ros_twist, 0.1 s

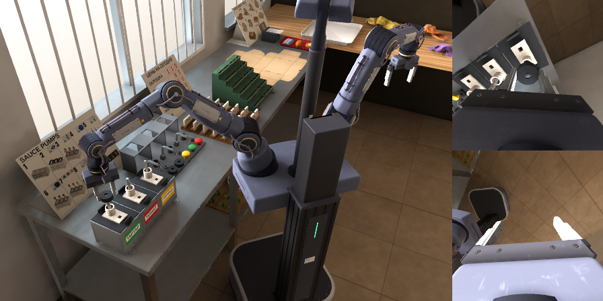R 181 -566 377, 0 0 -100, 0 -100 0, 110. L -3 751 230, 1 -1 -100, -17 99 -1, 44. Base. Camera -1102 655 1232, 75 -24 -62, -30 -95 0

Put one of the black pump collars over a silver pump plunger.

right_twist: {linear: {x: 0.000, y: 0.000, z: 0.000}, angular: {x: 0.00, y: 0.00, z: 0.00}}
right_gripper: {position: 0.110}
left_twist: {linear: {x: 0.004, y: -0.002, z: -0.074}, angular: {x: 0.00, y: 0.00, z: 0.00}}
left_gripper: {position: 0.032}
cmd_vel: {linear: {x: 0.000, y: 0.000}, angular: {z: 0.00}}
